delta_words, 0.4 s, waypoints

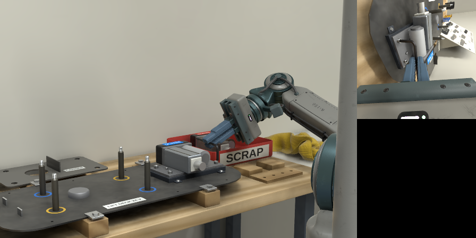R 71 301 1306, -78 46 -42, -41 -89 -22, 4. Camera 1192, 0 19 98, 100 0 0

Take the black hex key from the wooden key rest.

R left 2 down 3 close 4
